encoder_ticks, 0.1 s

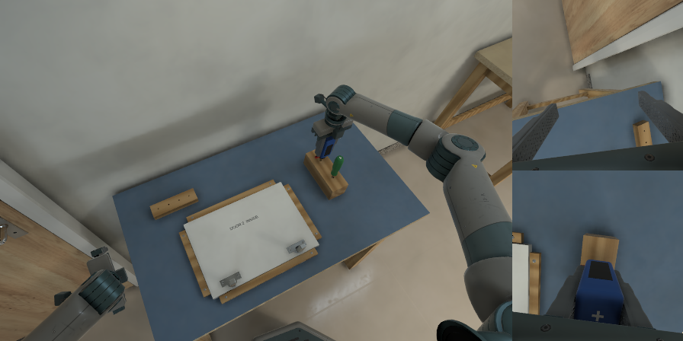R joints 72 34 -81 65 -103 82 23, 735 -310 141, 0 0 -100, 12 -99 0, 42. L joints 46 76 -70 129 -142 76 -22, 513 458 175, 43 21 -88, 88 9 46, 128. Torso joints 868. Base. Camera 187 144 1086, 49 -17 -85, -32 -95 1
2868,2434,1123,2782,878,2981,2314,42,2576,2908,1255,3512,437,2907,1798,128,868,0,0,2048

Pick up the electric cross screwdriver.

2875,2437,1124,2791,881,2990,2319,32,2576,2908,1255,3512,437,2907,1798,128,868,0,0,2048
